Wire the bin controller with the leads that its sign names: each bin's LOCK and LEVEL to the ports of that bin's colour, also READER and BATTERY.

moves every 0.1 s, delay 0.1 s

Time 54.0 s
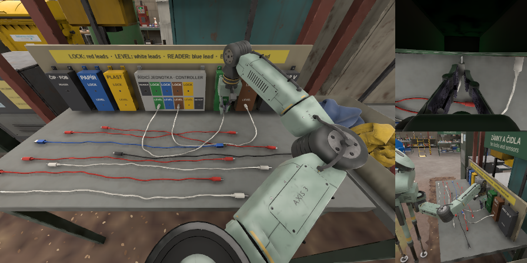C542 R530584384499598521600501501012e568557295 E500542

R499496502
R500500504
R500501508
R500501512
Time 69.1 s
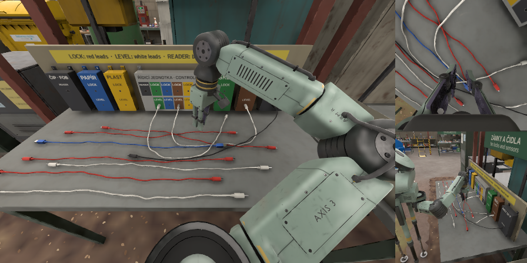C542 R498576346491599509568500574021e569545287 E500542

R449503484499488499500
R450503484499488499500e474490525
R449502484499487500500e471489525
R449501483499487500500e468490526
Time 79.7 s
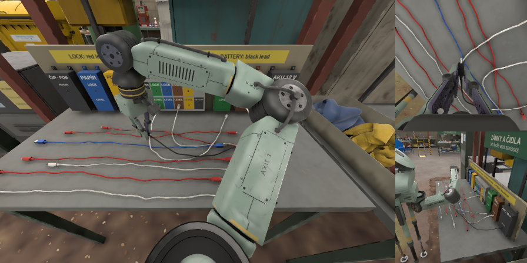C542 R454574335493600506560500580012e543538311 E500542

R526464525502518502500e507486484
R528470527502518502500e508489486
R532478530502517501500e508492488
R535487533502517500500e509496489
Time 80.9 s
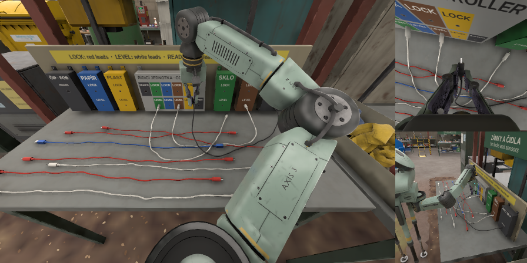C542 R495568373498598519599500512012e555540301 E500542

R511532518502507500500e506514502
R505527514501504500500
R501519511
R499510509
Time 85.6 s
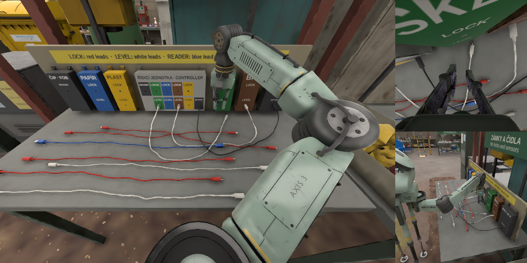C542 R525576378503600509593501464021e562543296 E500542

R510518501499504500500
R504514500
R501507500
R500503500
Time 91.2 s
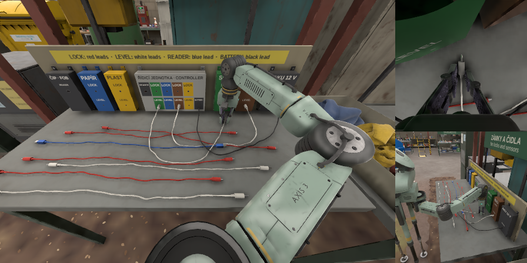C542 R533597379503600506592500460013e568554294 E500542

hold
hold
hold
hold
R500497500500498500500
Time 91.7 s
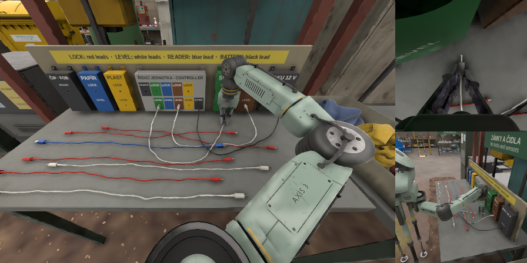C542 R533597379503600506592500460012e568554294 E500542

R500493500501496499500
R499488499503493499500
R498484499504490499500
R498484499504486499500
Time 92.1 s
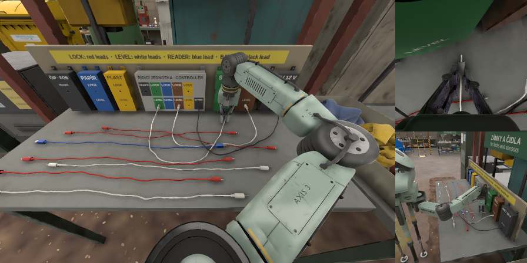C542 R532593378503600509595500468012e568553294 E500542

R497487499505484499500e503496493
R496489500505484499500e504497492
R496490501505485500500e503499495
R497492504504489500500
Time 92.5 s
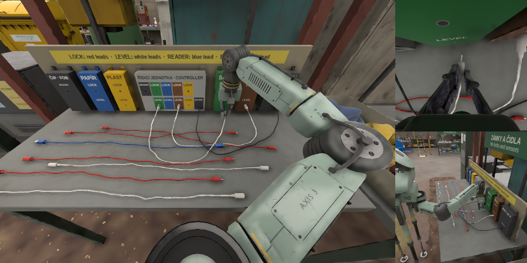C542 R531587378502599517600500490012e570552291 E500542

R499495507503493500500
R499497508501496500500
R499498507
R500499505
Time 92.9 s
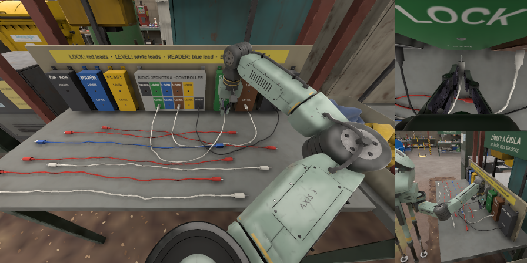C542 R530585381500598520600500500012e569552291 E500542

hold
R500500501
hold
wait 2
R500500502
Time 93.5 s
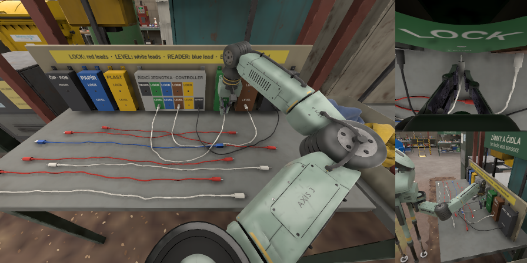C542 R531585382500598520600500500012e569552292 E500542

R499500504
R499500506
R500499506
R501497504
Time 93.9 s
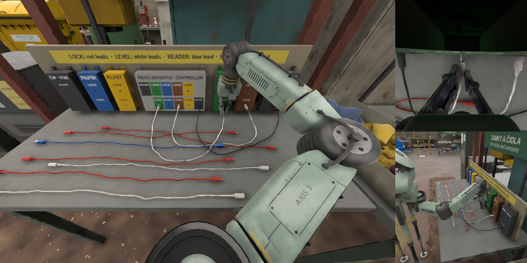C542 R530585384500598520600500500012e568552294 E500542

R500494503
R500495503
R500498503
R500500507
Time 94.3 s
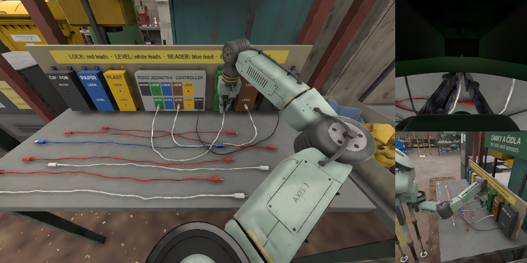C542 R530584385500598519600500500012e567551295 E500542

R500500510
R500500510
R500500509
R500500508
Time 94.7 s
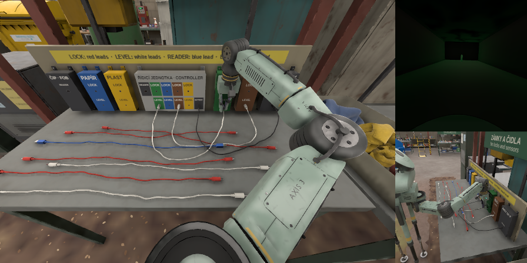C542 R530584387500598518600500500012e565552298 E500542

R500500508
hold
hold
R500500504
R500501500503500500510
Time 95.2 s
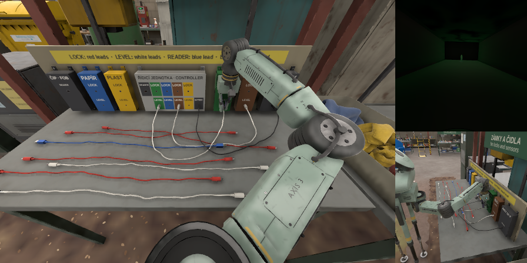C542 R530584388500598518600500500012e564552298 E500542

R500501499503500500509
hold
hold
R500499499
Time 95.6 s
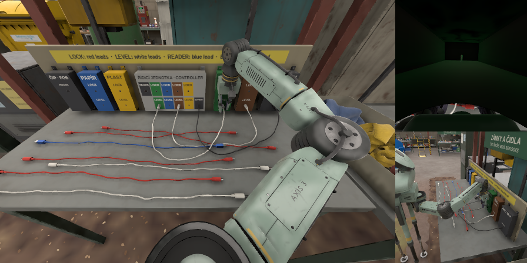C542 R530584387500598521600500500021e566552296 E500542

R500496497
R500492494e501493495
R501486485e504490489
R502481475500502500500e508489482
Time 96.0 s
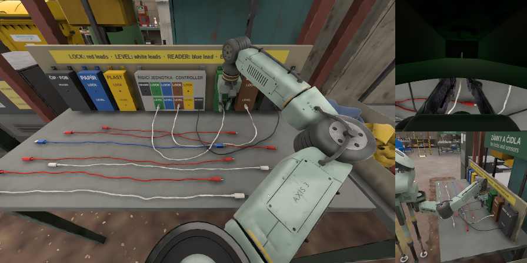C542 R530582385500598521600500500021e566551295 E500542

R504483469499506501500e510490478
R506489467499510501500
R509495469498514500500
R511498473498517500500
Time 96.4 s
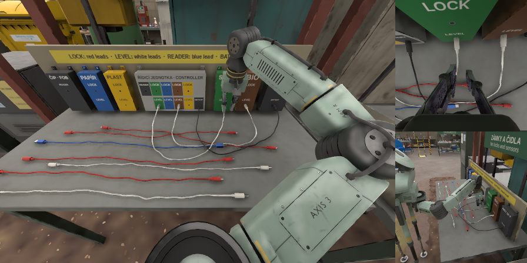C542 R532575371502598520599500489021e570547286 E500542

R512501475498519501500
R513501474498519501500e506491478
R512501475498518501500
R512502475498518501500
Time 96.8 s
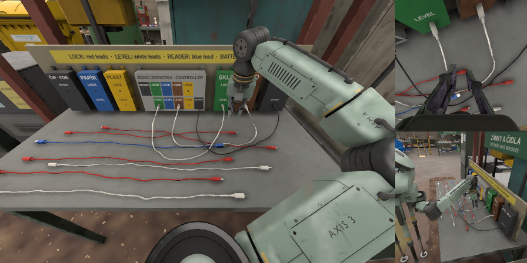C542 R537575360506598517593501462021e574544276 E500542

R512503474498519501500
R512503474498519501500
R512503475498518501500
R511503475498518501500e503494477
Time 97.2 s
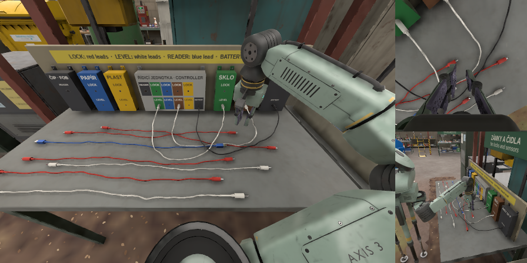C542 R543576349509599513578501437021e577543266 E500542

R511503475498519501500e504498477
R512502475498518501500e505503480
R512502475498518502500
R512502475499518502500
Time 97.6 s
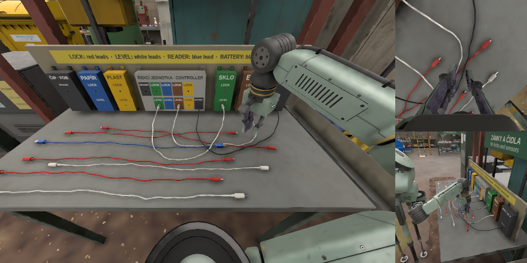C542 R547578337510599508558500418021e578542256 E500542

R512502474499519501500
R512502474499519501500
R512502475499518502500
R512502474499519502500e497497472
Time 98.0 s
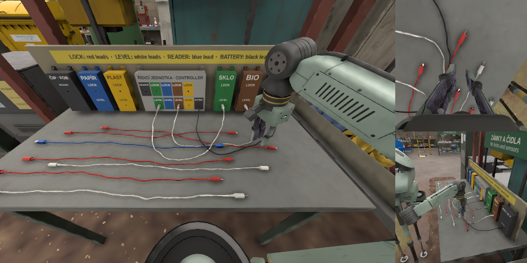C542 R553579326510599504532501405021e579542244 E500542

R511502475499518502500e498500475
R510502477499517502500e501507478
R509504480499515501500
R507505484499511500500
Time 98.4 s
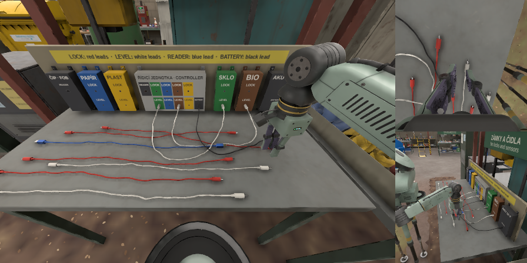C542 R557580315507600501505501400021e579543233 E500542

R504504492500506500500e497498489
R502504497e496494493
Re497494497
R500501500
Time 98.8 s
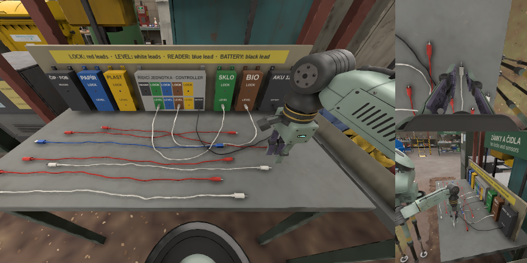C542 R559581312507600500497500400021e577543227 E500542

hold
hold
R495506500500501501500
R490513500
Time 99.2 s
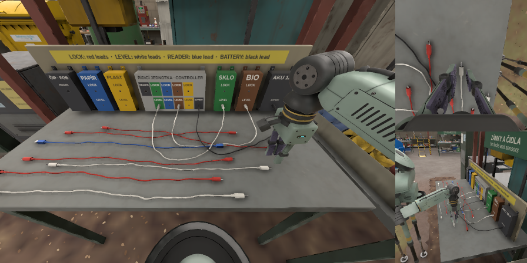C542 R558582312507600500497500400021e577543227 E500542

R485520500
R484525500
R489525500
R495521500e502506500
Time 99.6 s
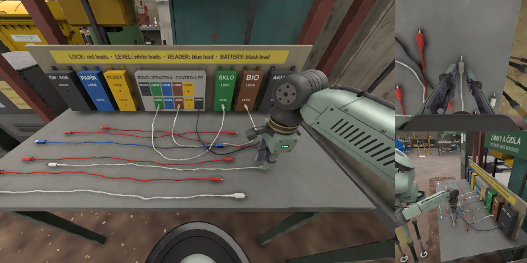C542 R552591312507600500497500400021e578545228 E500542

R498514500e500502500
R500508500
R500503500
hold
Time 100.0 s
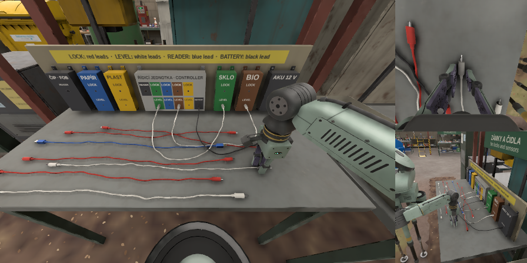C542 R552597312506600500496500400021e579547228 E500542

R500501500499500500479
hold
hold
hold
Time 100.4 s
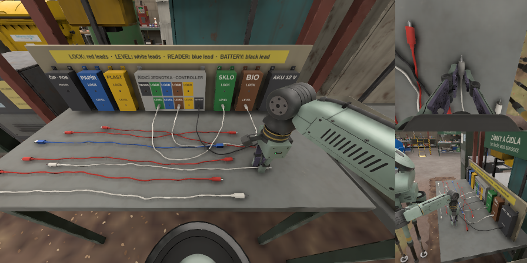C542 R551597312506600500496500400012e579547228 E500542

hold
hold
hold
hold
R499496500
